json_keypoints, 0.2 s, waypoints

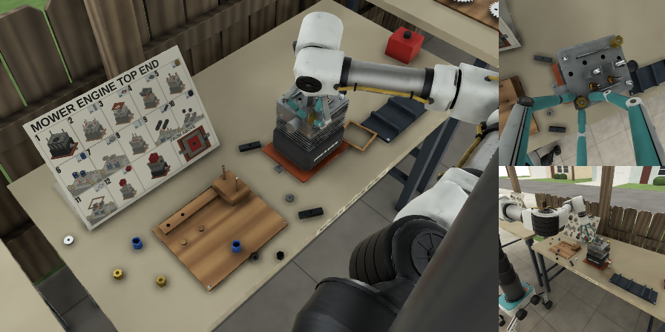R 403 -609 207, 11 -26 -96, -83 -56 5, 29, tips 0 -21 199, 18 10 200, -18 10 199. Base. Camera 8 103 1024, 40 -48 -79, -77 -64 0
{"arm": {"points": [389.8, -578.7, 321.8, 423.6, -595.7, 205.4, 383.3, -623.2, 207.9], "thumb": [0.0, -20.8, 199.1], "index": [18.4, 10.5, 199.7], "middle": [-17.8, 10.1, 199.0]}, "base": [0.0, 0.0, 0.000]}

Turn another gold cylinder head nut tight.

{"arm": {"points": [390.2, -576.6, 323.5, 424.2, -595.0, 207.3, 383.6, -622.6, 210.1], "thumb": [0.0, -20.9, 199.1], "index": [18.9, 10.3, 199.8], "middle": [-17.5, 9.9, 199.0]}, "base": [0.0, -0.1, 0.000]}
